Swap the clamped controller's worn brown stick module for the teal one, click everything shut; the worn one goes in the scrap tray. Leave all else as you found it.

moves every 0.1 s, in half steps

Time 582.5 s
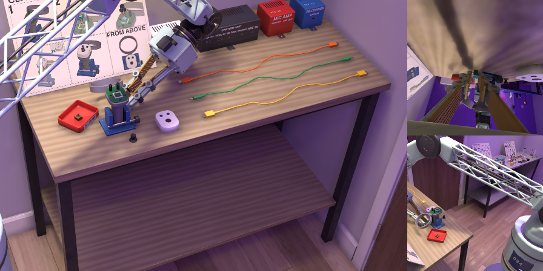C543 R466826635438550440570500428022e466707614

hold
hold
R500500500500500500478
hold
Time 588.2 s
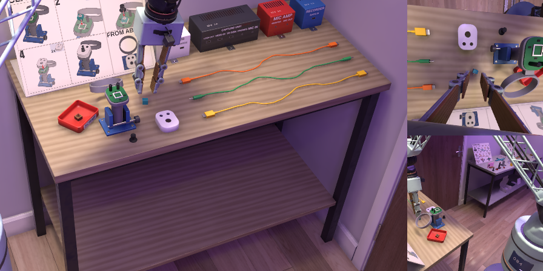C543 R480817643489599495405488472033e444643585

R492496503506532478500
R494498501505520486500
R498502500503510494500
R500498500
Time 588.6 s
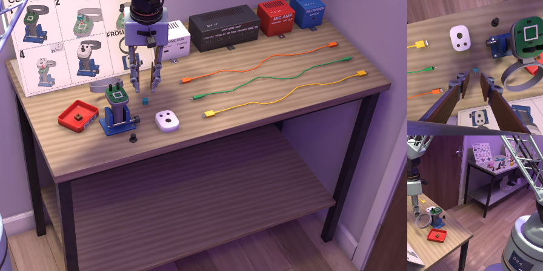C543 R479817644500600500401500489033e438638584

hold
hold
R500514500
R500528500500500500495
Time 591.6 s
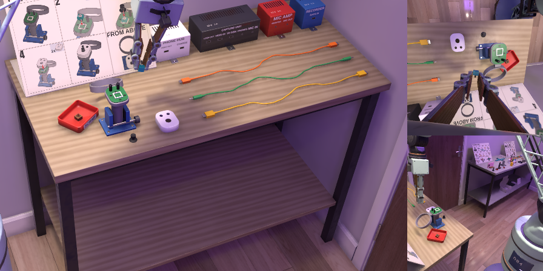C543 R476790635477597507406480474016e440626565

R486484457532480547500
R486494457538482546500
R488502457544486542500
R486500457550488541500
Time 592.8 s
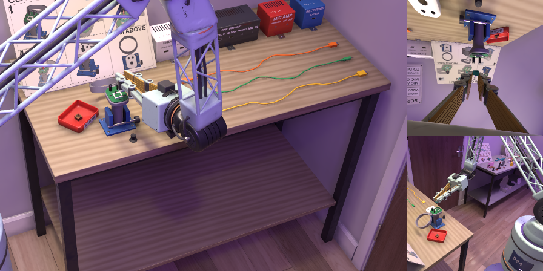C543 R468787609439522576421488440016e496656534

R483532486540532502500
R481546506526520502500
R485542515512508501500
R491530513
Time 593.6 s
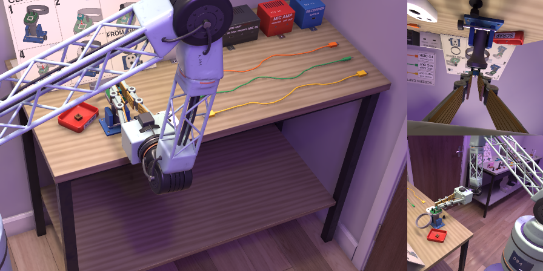C543 R464796609455500589411500455016e510678536

hold
R500502500
R500506500
R500510502
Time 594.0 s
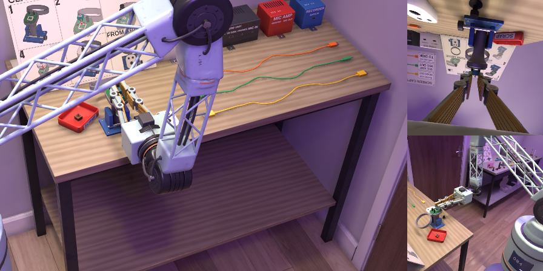C543 R464797609455500589411500455016e510679536

R500512502
R500510500
R500510498
R500512500
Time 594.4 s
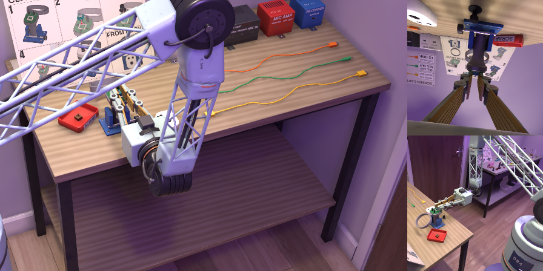C543 R464799609455500590410500455016e511681537

R500514500
R500516500
hold
hold
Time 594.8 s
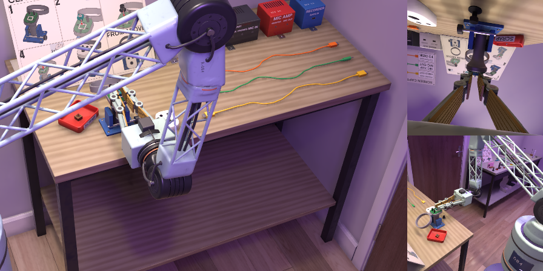C543 R464799609455498589410500455016e512683537

R500508500
R500504500494500499513
R500502500
hold
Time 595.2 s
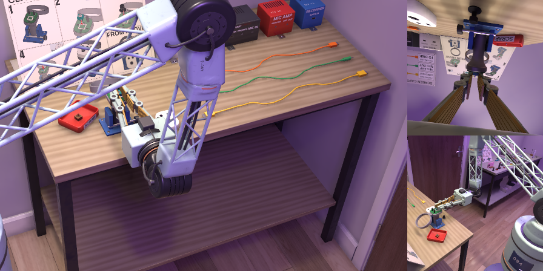C543 R464799609455499589411500455016e512682537

hold
hold
hold
R500498500
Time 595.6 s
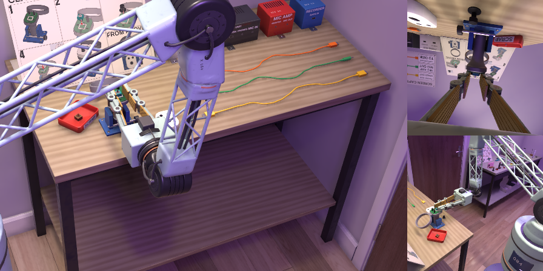C543 R464799609455500590410500455029e511682537

R500488500
R500474500500500498500
R503448494500498496500
R507432489501494490500
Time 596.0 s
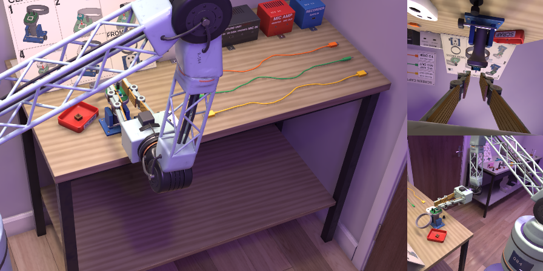C543 R464793609455500589411501455029e508675535

R507448487503480468500
R505476490505466448500
R507496495506460438500
R505500494506458436500
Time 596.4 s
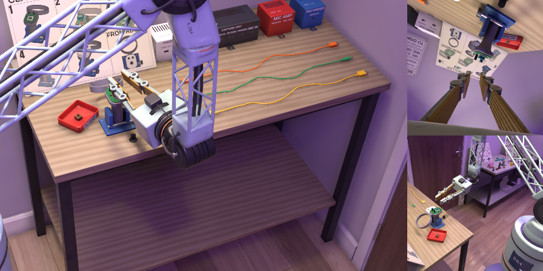C543 R465786606443512581422524442029e497657533

R506504497504456436500
R506504497504456436500
R504502496504454436500
R505502494504454438503
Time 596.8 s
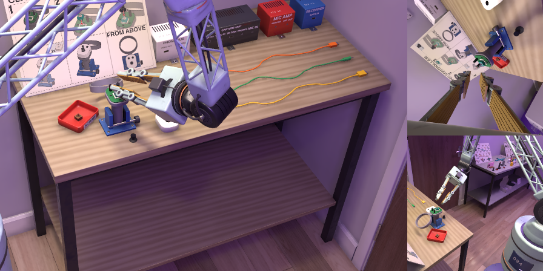C543 R467787605431541559469558424029e483643536

R507504495504452440500
R507504495505450442500
R507502495505448444500
R507502495505446444500
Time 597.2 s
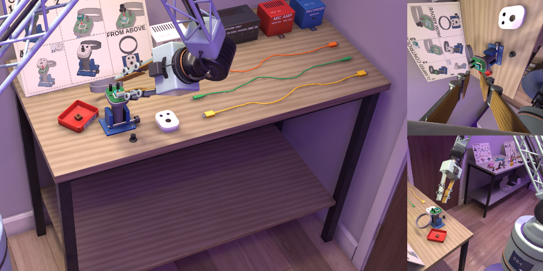C543 R468787604436567538523564426032e467631541

R507504495503444446500
R507504495503442448500
R506502497505440450500
R507502495504438452500
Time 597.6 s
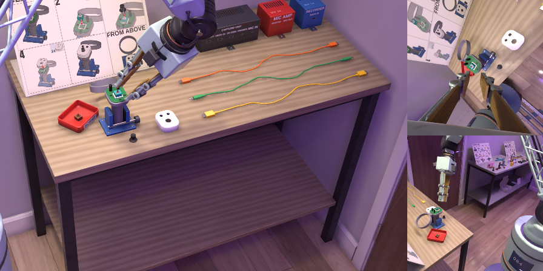C543 R470788602452586518571550450032e452622545

R507502495502436454500
R507502495502434456500
R507502495502434460500
R507504495502434462503
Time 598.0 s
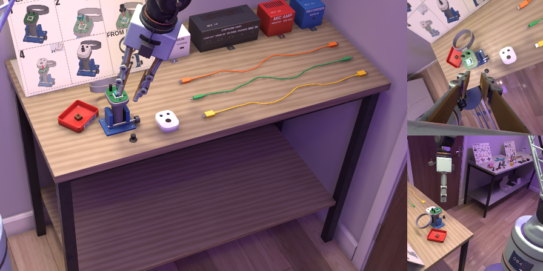C543 R472788601475597505596525492032e437615547

R509514495501432464503
R507526495501434466503
R504560496500446474500
R502590498500464484500
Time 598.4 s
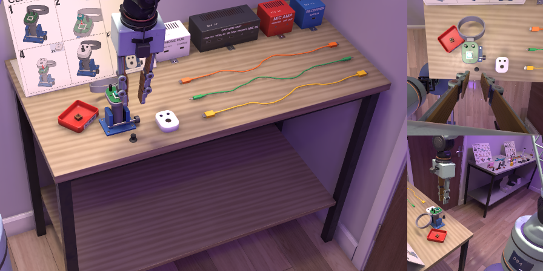C543 R474794600496600500593503537035e431614550

R502602498499482492500
R498590498500494496500
R496562498
R498540498
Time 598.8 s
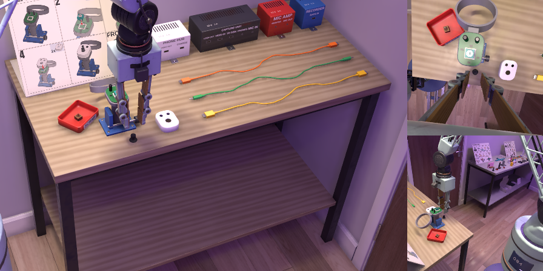C543 R474813600499600500589501545035e439623561

R500516498
hold
R500500500
hold
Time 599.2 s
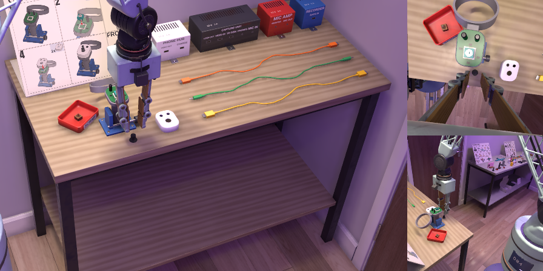C543 R474815600500600500589500545035e440624562

R500502500500500500497
R500510500
R500520500500500500493
R500532500
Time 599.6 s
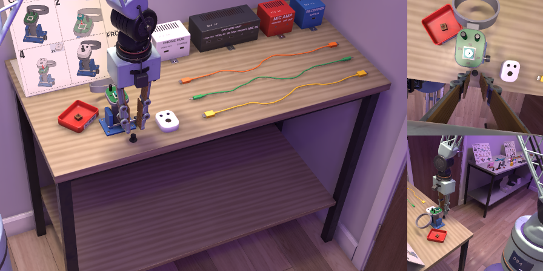C543 R474817600500600500589500545028e441625563

R498536498
R498532498
R500522500
R500516500
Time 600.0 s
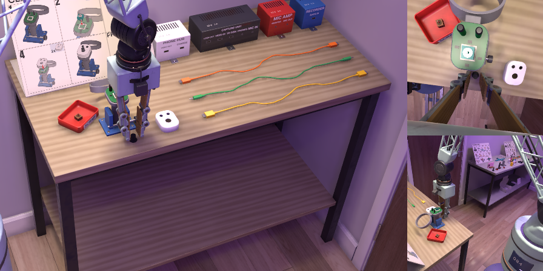C543 R474823600500600500589500545028e444629567

R500516500
hold
R500502500
hold
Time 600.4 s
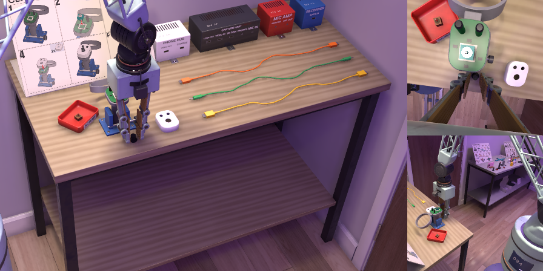C543 R474826600500600500589500545028e445631568

R500500500500500500472
hold
hold
hold
hold
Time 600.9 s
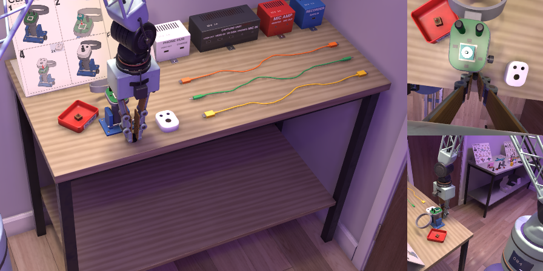C543 R474826600500600500589500545013e445631568

hold
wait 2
R500488500
R500474500
R500450500
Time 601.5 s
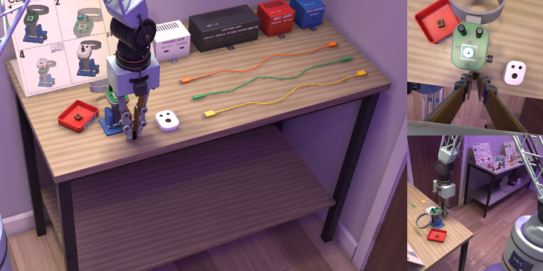C543 R474822600500600500589500545013e444629566

R502430500
R500410500
R500402500
R498398500
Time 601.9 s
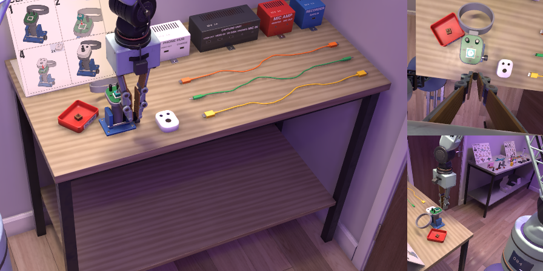C543 R474805600501600501589499545013e434618556

R496398504
R482412522
R464434543
R450464558498500500500
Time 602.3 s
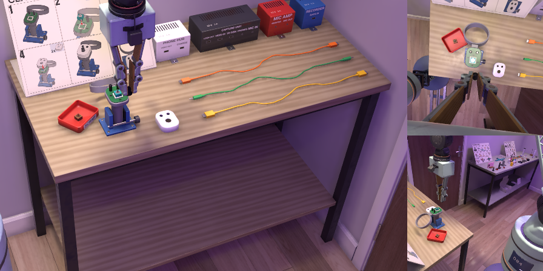C543 R469785606501600500590499545013e422609547

R446492559
R464518543
R484530519
R496526504
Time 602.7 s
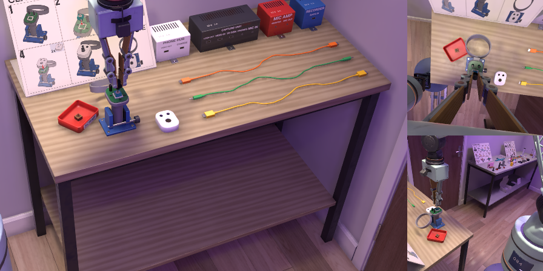C543 R462789613501600499589500545013e419611553

R498514500
hold
hold
hold
R500502500
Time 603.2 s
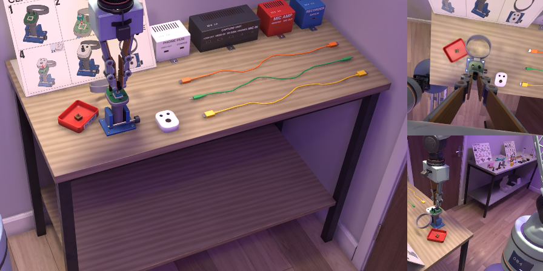C543 R462790613500600500590499545013e420611554

R500504500
R500506500
R500506500
R500508500
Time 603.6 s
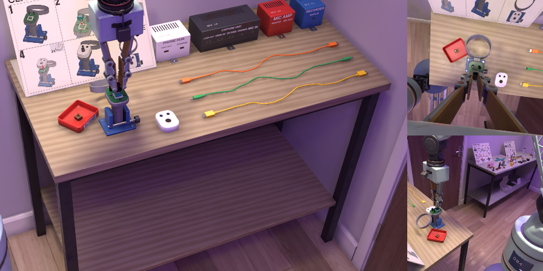C543 R462791613500600500590500545013e420612554

R500510500
R500512500
R500510500
R500508500
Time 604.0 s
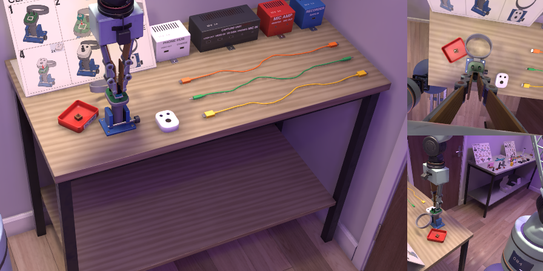C543 R462793613500600500590500545013e421613556

hold
R500502500
hold
hold
R500500500
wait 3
R500500500500500500515
hold
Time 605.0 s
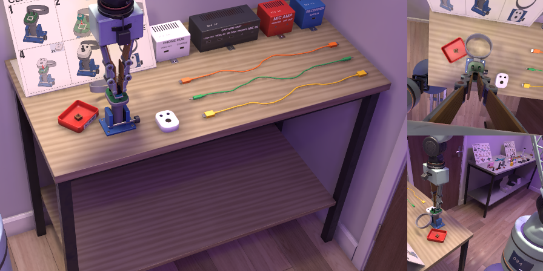C543 R462793613500600500590500545013e421613556

hold
hold
hold
hold
R500496500
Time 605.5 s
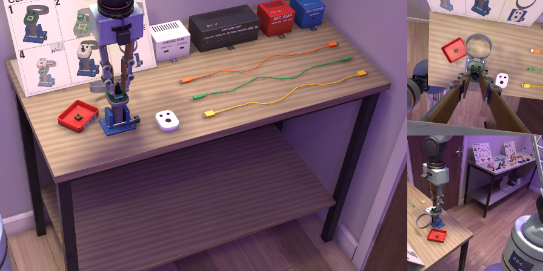C543 R462793613500600500590500545028e421613556

R500486500
R504472500500500500504
R516456501
R538454506500500500517
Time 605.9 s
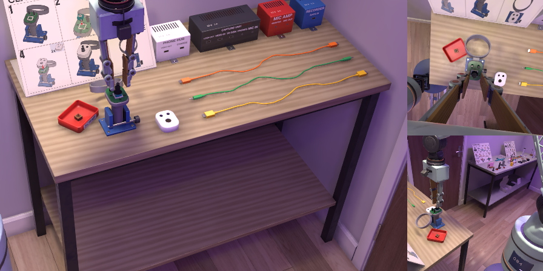C543 R463788613501600500589499545032e420611553

R571472513
R595496517498500500520
R607510520
R601520518500500500517
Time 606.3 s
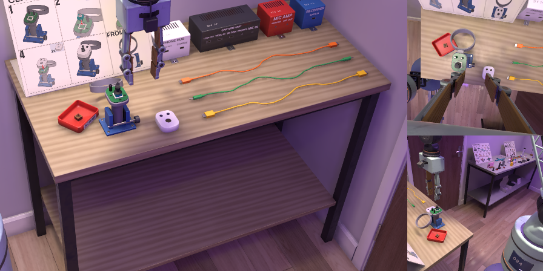C543 R481784616500600500589501545061e429615554

R591542515
R571568513500502498505
R543588508
R520598504
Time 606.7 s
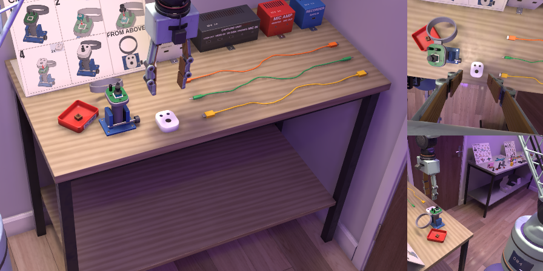C543 R496797619498600499590503544075e443625562

R506594501
R500578500
R500554498
R498530498
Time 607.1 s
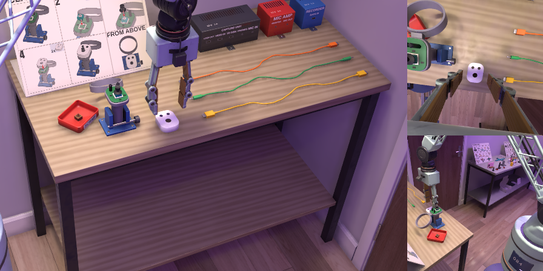C543 R497813619499600499590501544075e449634569

R498514498
hold
hold
hold
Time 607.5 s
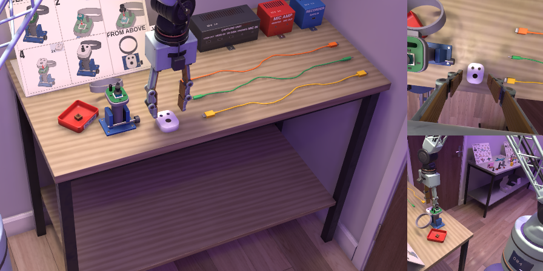C543 R497815619500600500590500544075e450634569

R500508502
R500520502500498500497
R502532500
R502536500
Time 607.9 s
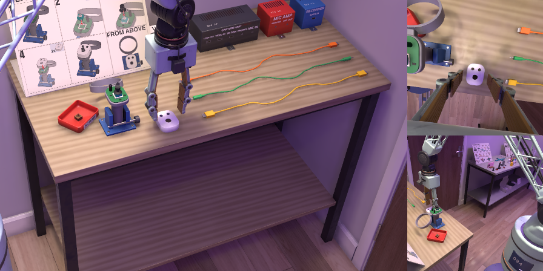C543 R497819619500600499589501545072e451637571

R502534500
R500528500
R500520500
R500516500
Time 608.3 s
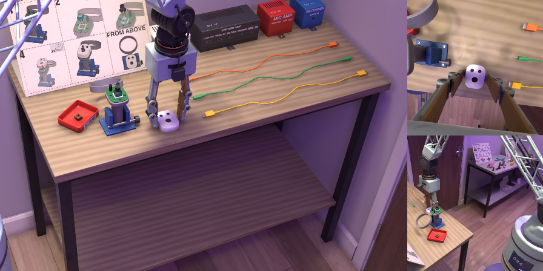C543 R497824619500600499589501545072e454640574

R500510500
hold
R500500500
R500500500500500500460
R500500500500500500460
R500500500500500500460
hold
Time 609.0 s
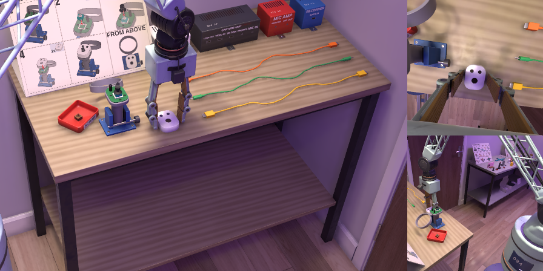C543 R497826619500600500589500545072e455641574

hold
hold
R500500500500500500460
R500500500500500500490
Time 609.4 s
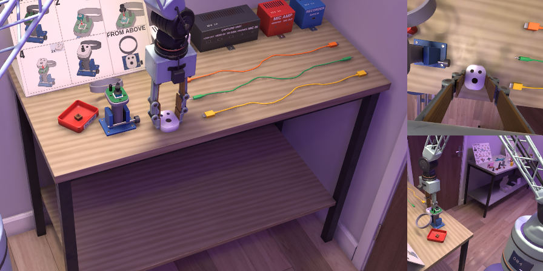C543 R497826619500600500589500545056e455641574

R500500500500500500490
R500500500502500500490
hold
hold
hold
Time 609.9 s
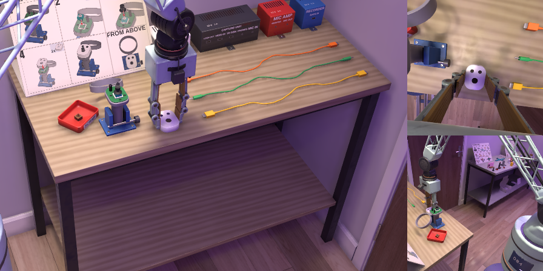C543 R497826619500600500589500545056e455641574

hold
R500490500
R500474500
R500450500
R500430500498500500500
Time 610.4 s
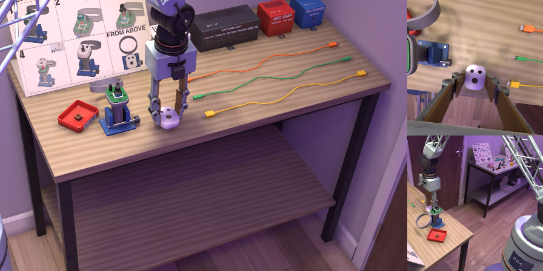C543 R497823619500600501589500545056e452637571

R500410500
R498400500
R496398500
R490400499
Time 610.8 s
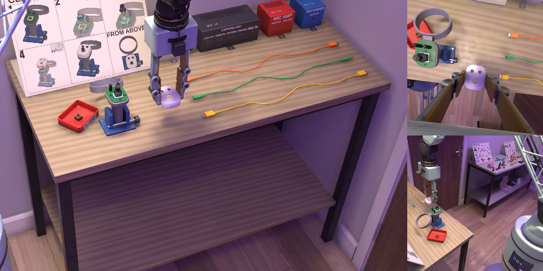C543 R497801619501600501589499545056e443626562

R470408495
R446422493
R421450491
R405474489
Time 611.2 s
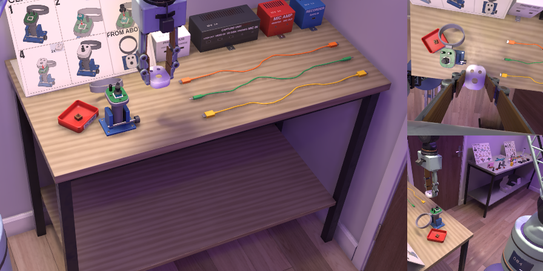C543 R486784617501600501589499545056e431616554

R397490488500502504500
R399498488
R413518490
R434536492
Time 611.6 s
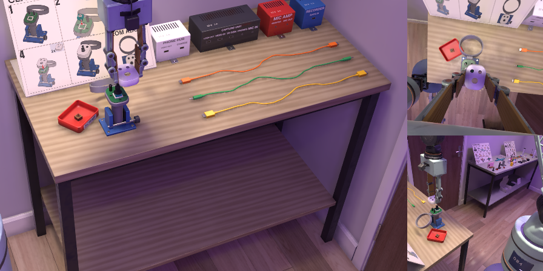C543 R466784615502600501590498544056e419610552

R464542495
R486536497
R498526500
R500514500
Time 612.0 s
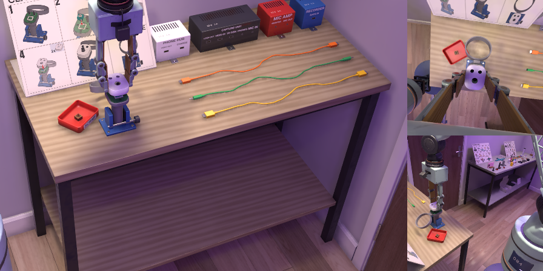C543 R461791614499600500590500544056e421613556

R500504500
hold
hold
R500502500
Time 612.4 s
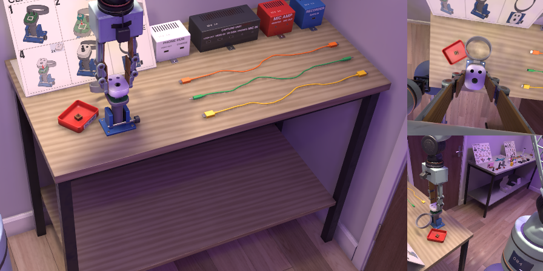C543 R461792614499600500590500544056e421613556

R500506500
R500510502
R500510502
R500510500
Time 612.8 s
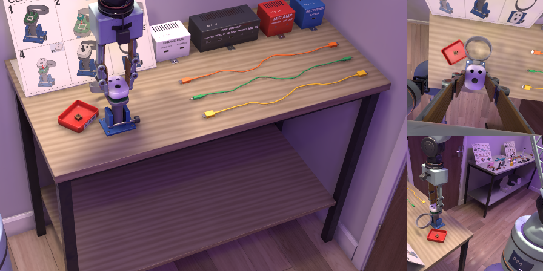C543 R461794614499600500590500544056e422614557

R500510498
R500510500
R500510500
R500510500
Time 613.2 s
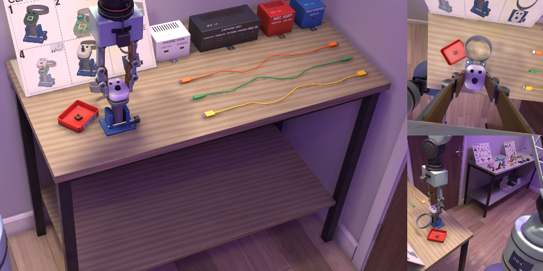C543 R461796614499600500590500544056e423615558

R500510500
R500510500
R500510500
R500512500
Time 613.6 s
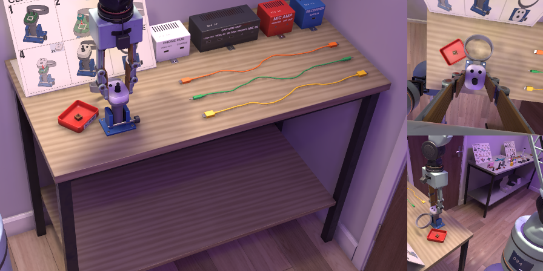C543 R461798614500600500590500544056e423615560

R502514500
R502518500
R500522500
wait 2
R502514500
R502506500502500500520
R502504500
